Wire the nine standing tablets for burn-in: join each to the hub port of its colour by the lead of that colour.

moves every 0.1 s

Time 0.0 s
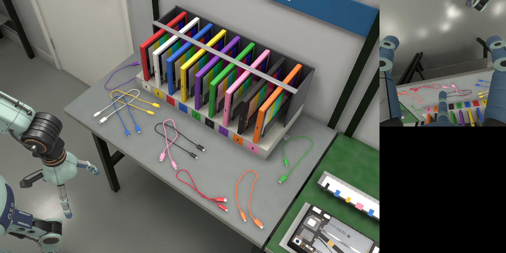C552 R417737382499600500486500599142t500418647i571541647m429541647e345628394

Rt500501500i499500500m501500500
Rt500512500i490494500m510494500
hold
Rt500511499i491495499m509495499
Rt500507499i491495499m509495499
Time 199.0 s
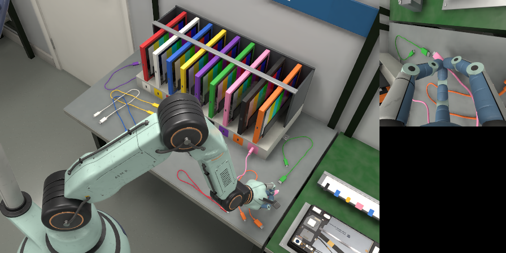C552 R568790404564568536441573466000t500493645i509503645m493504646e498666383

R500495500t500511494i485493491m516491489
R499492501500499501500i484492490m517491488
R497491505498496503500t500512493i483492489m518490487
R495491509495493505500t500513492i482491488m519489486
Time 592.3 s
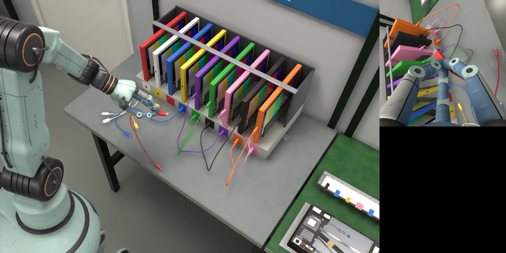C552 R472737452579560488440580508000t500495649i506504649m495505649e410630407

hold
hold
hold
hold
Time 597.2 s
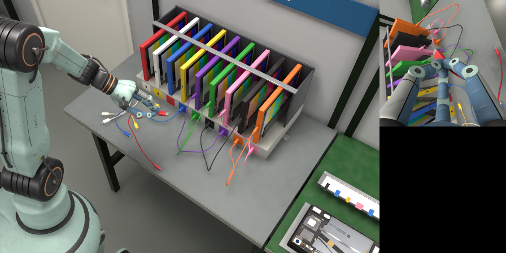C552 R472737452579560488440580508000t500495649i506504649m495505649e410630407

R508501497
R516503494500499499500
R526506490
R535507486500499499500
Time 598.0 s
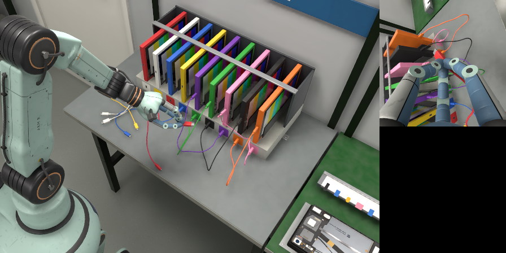C552 R494741443580559490441581506000t500495649i506504649m495505649e417632409

R510501496
hold
hold
hold
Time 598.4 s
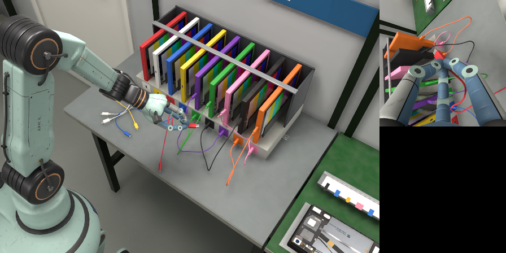C552 R497742442580559491442581506000t500495649i506504649m495505649e418632409

hold
hold
hold
hold
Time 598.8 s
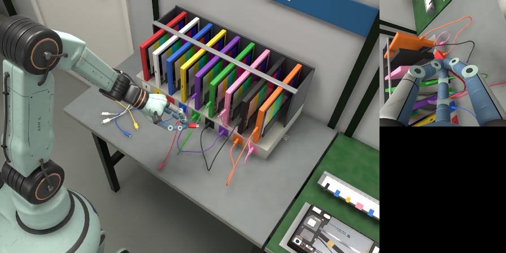C552 R497742442580559491442581506000t500495649i506504649m495505649e418632409

hold
hold
hold
hold
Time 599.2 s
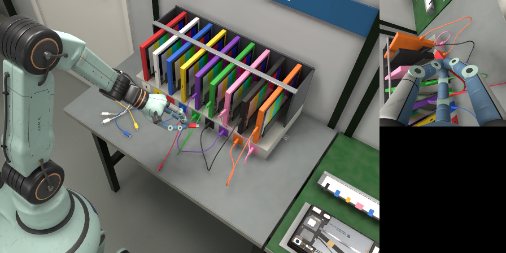C552 R497742442580559491442581506000t500495649i506504649m495505649e418632409

hold
hold
hold
hold
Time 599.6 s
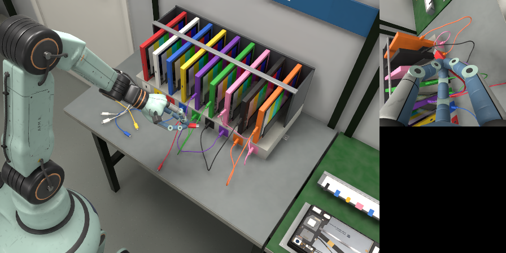C552 R497742442580559491442581506000t500495649i506504649m495505649e418632409

hold
hold
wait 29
R500493500500499500500
R500485499500498500500
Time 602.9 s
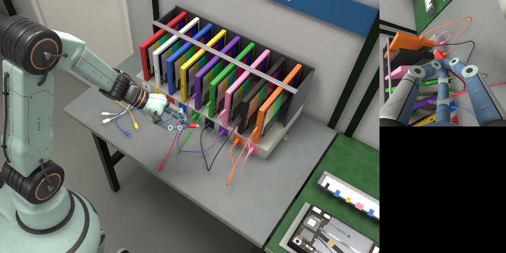C552 R497741442581559491442581506000t500495649i506504649m495505649e418632408

R501476498500497500500
R502469497500496500500
R504465496500496500500
R505464495500496499500m516489490
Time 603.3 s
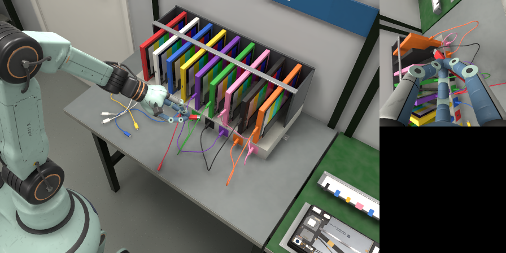C552 R497728441581559495441581503000t500495649i506504649m495505649e410628397

R507465494501496499500
R509465493501496500500
R512466491501495500500
R515468489501495500500
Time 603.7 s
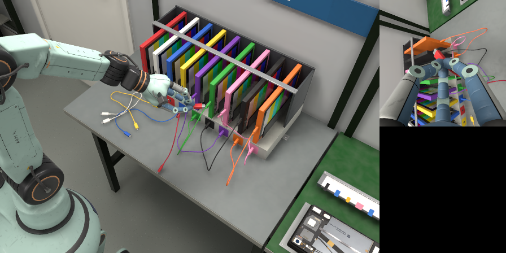C552 R501713439581559502441581500000t500495649i506504649m495505649e401626387

R518470488501496500500
R519472488502497499500
R516480490501497499500
R511486492501498500500
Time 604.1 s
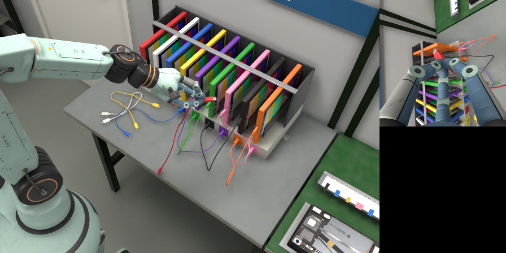C552 R509702434581558508442581498000t500495649i506504649m495505649e395626384

R506493496
hold
R500500500
hold
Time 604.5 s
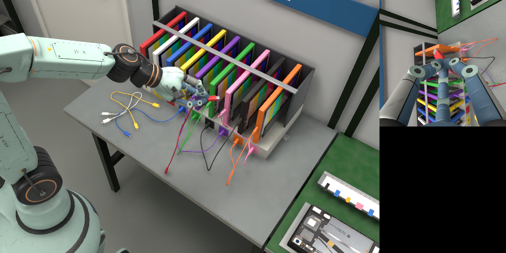C552 R510700433581559508441581499000t500495649i506504649m495505649e395626384

hold
hold
hold
hold
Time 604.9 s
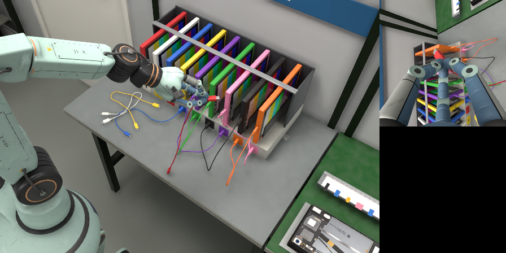C552 R510700433581559508441581499000t500495649i506504649m495505649e395626384

hold
hold
hold
hold
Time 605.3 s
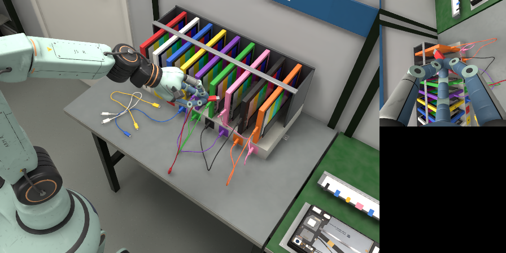C552 R510700433581559508441581499000t500495649i506504649m495505649e395626384

hold
hold
hold
hold
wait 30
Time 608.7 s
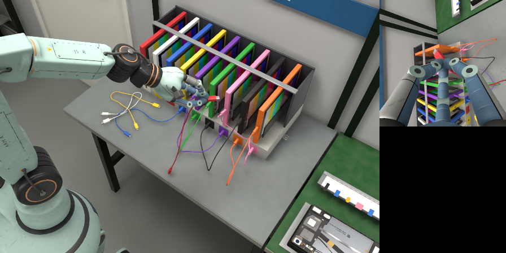C552 R510700433581559508441581499000t500495649i506504649m495505649e395626384

R504500498
R510499497
R516499496
R521498495
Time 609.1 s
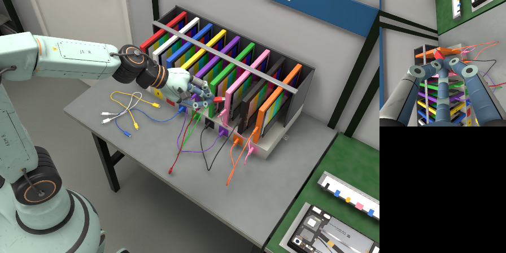C552 R515700432581559508441581499000t500495649i506504649m495505649e397626386

R522498494
R522498494
R518498495
R512498497
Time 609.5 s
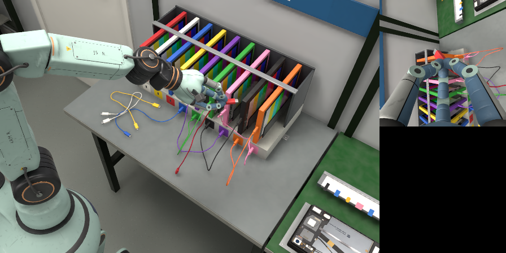C552 R524699429580559508441581499000t500495649i506504649m495505649e402627390

R506498498
hold
hold
hold
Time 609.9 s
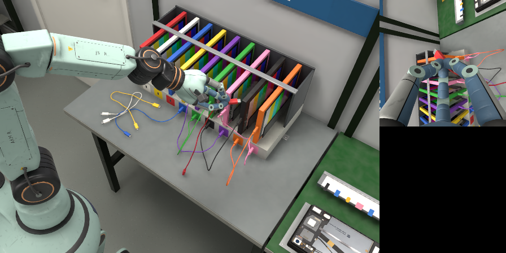C552 R525699429581559508441581499000t500495649i506504649m495505649e403627390

hold
hold
hold
hold
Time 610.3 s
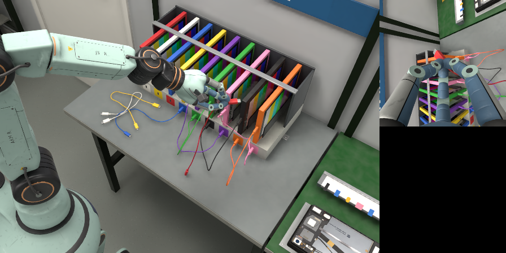C552 R525699429581559508441581499000t500495649i506504649m495505649e403627390

hold
hold
hold
hold
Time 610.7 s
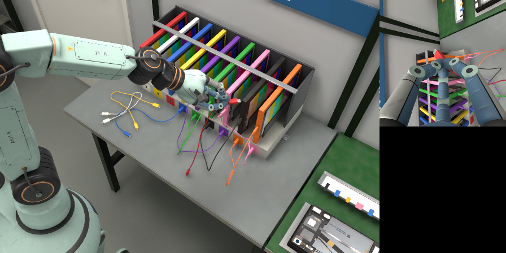C552 R525699429581559508441581499000t500495649i506504649m495505649e403627390

hold
hold
hold
hold
hold
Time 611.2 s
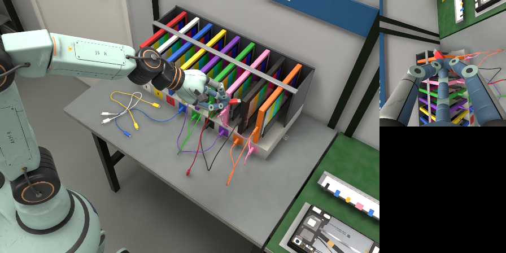C552 R525699429581559508441581499000t500495649i506504649m495505649e403627390

hold
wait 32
R494502501499501500500
R487505502499504500500
R478508504500506500500
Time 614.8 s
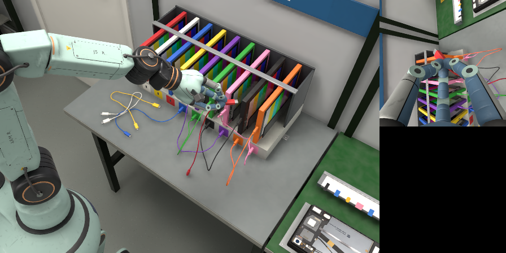C552 R522700429581559506441581499000t500495649i506504649m495505649e402627389

R472511505500508500500
R468512505499508500500
R466514506499508500500
R466515506499507501500
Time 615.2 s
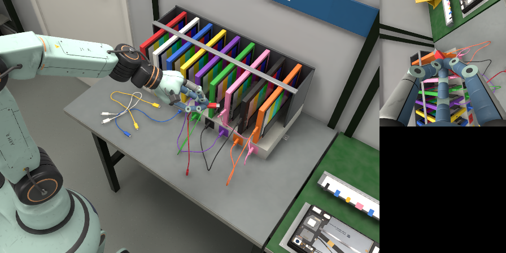C552 R509705431581558496442582506000t500495649i506504649m495505649e399626386

R466515505499506501500
R465515504500506501500
R465514504500505501500
R465515506499504501500
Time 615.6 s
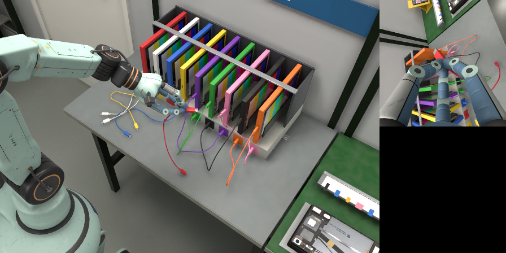C552 R493711433581558488443581510000t500495649i506504649m495505649e399626383

R466516507499504501500
R469517509499503501500
R471518512
R474520515
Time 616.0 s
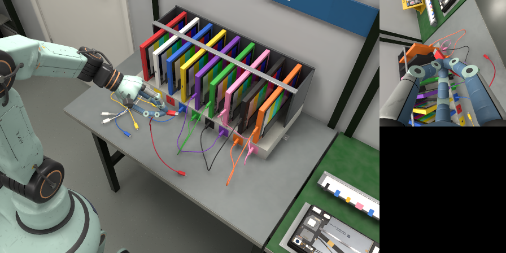C552 R479718436580558484443582511000t500495649i506504649m495505649e403626385

R477522516499499501500
R478524517498497501500
R478525517498495501500
R478526516498494501500
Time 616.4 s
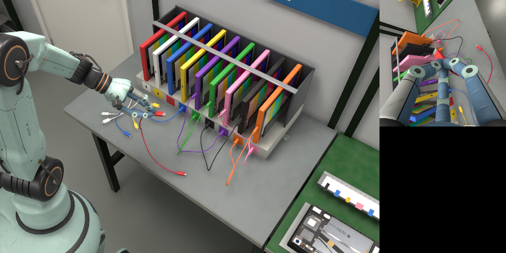C552 R470728444580558486443582507000t500495649i506504649m495505649e407627395

R477528515498493501500
R479528514498493501500
R481527514497492501500
R483526515496491501500
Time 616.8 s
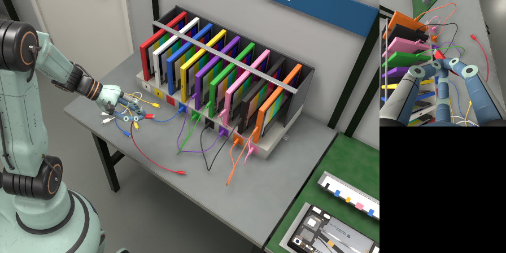C552 R460740450581558493442581497000t500495649i506504649m495505649e408630408

R485526516495491500500
R488525519494489500500
R491525523492488500500
R495525526490487499500
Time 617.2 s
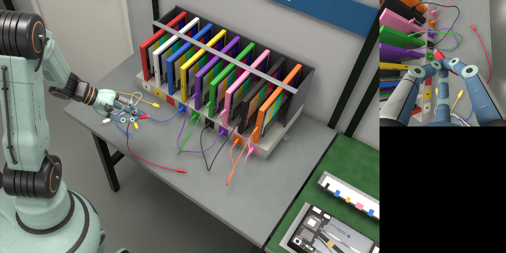C552 R455751459582557500444581480000t500495649i506504649m495505649e407636423

R498525528490485498500
R500524528490485498500
R502523526490485497500
R502517521492488497500
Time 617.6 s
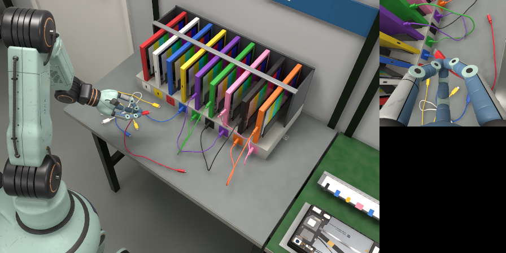C552 R455761471583555509454577456000t500495649i506504649m495505649e407645437

R502511514495492498500
R501505507497495499500
hold
hold
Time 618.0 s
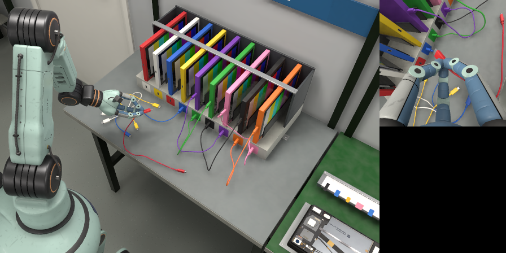C552 R455764475584553513460575448000t500495649i506504649m495505649e408648441

hold
hold
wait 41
R501502501498499499500
R502505503496496498500
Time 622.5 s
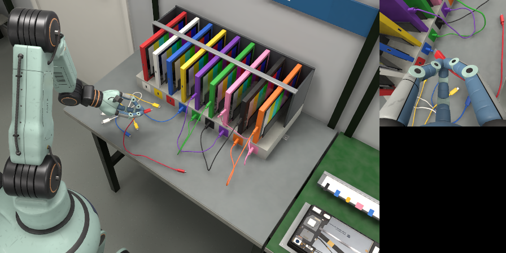C552 R456765475584553513461575447000t500495649i506504649m495505649e408648442

R504508506493494497500
R505509507490492496500
R506510508488491496500
R506511508488491495500
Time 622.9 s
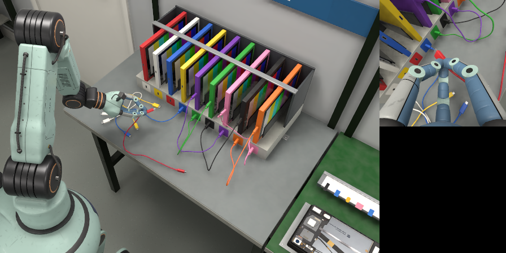C552 R458769479585550515472567431000t500495649i506504649m495505649e409652446

R506511509488490494500
R506511509488490494500
R506511509488491494500
R505511509488492493500
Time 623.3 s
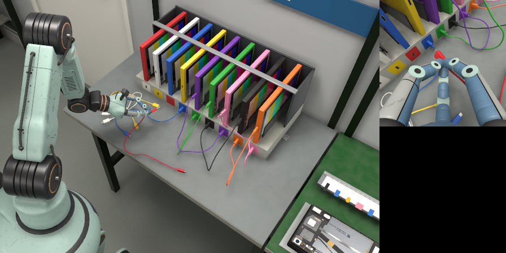C552 R461774483587545518489555417000t500495649i506504649m495505649e410659452

R505510509488492492500
R505510509488493492500
R504508507490494493500
R503506505492495495500
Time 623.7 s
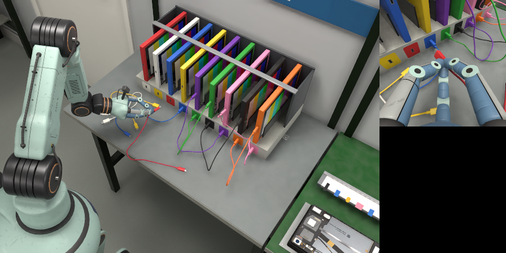C552 R463777486590539520503541409000t500495649i506504649m495505649e411667458

R502505504492496495500
R502505504493496495500
R502505504493496495500
R502504504492496494500
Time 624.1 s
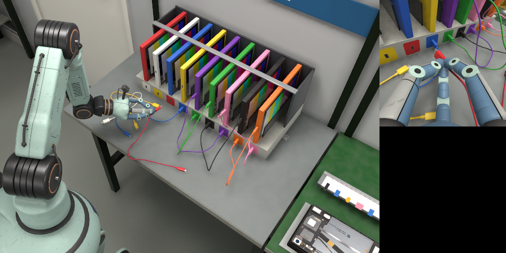C552 R464779488592534521511529405000t500495649i506504649m495505649e411671461

R501504504492495494500
R501504504492495494500
R502505504492496494500
R502505504493496494500
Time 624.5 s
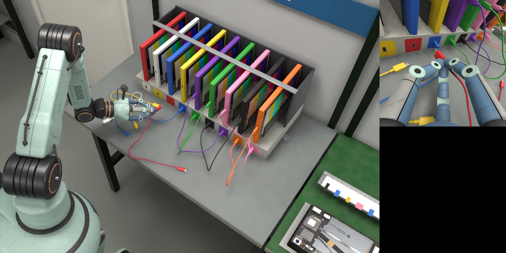C552 R464781490593529524520516403000t500495649i506504649m495505649e411676464

R501505504493496494500
R502505505493496494500
R503507507491495493500
R504509510491495492500
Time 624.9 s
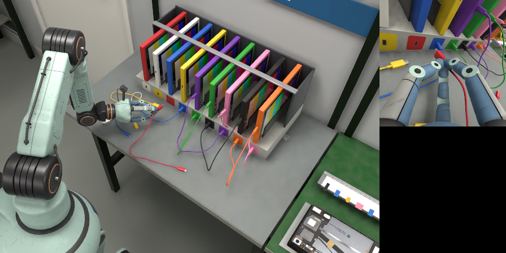C552 R465784493594522527527502404000t500495649i506504649m495505649e411682467

R504510513493496494500
R505511514495497496500
R505512517
R506514519
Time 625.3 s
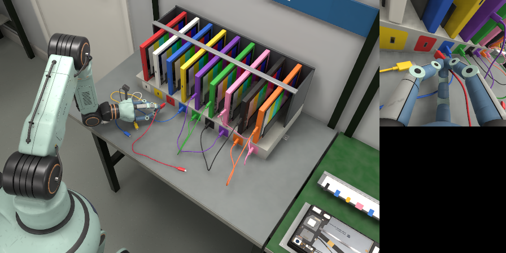C552 R468788500594519529530495405000t500495649i506504649m495505649e413690470

R506510514
R505506508
R502503503
hold
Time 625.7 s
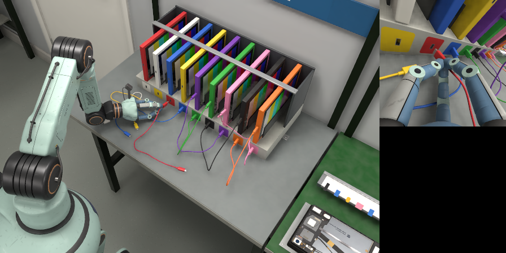C552 R469791503594519529530495405000t500495649i506504649m495505649e414693471

hold
hold
hold
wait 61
R501501501500500499500
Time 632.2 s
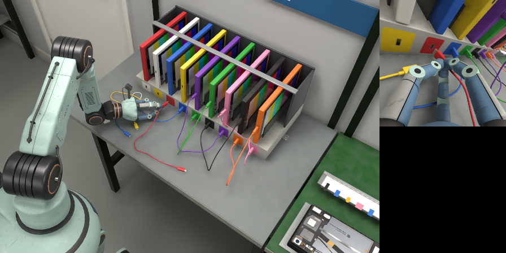C552 R469791503594519529530495405000t500495649i506504649m495505649e414693471

R501503503499501498500
R502503505499502498500
R502501505500501499500
R502500504
